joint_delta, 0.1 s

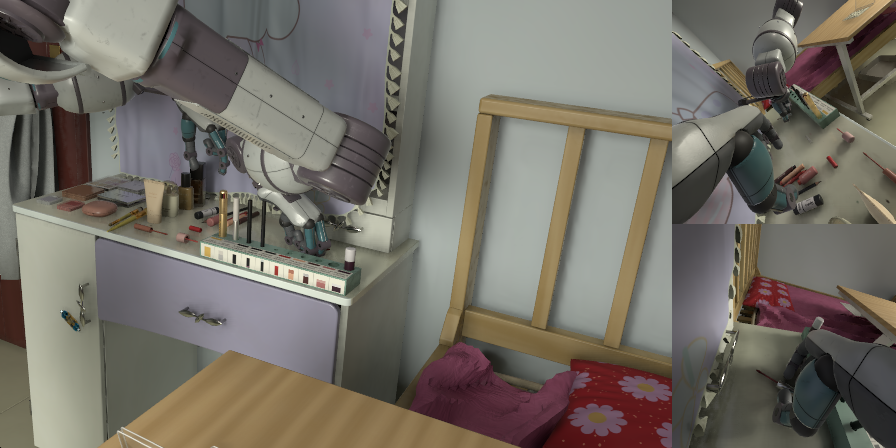R joints 80 26 -83 86 41 -113 169, 719 -161 6, 24 -5 -97, -28 -96 -2, 9, tips 24 37 133, 26 79 136, 9 54 93. L joints 68 36 -44 86 -91 77 119, 739 135 138, 6 -9 -99, 3 100 -8, 44, tips 19 -14 150, 21 -102 151, 8 -54 93. Torso joints 486. Base. Camera -440 -879 551, 82 46 -33, 51 -86 8

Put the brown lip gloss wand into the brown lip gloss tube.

R498499499496497503500501t500500500i500500500m500500500 L500500500500500500500501t500500500i500500499m501501500 B500500500
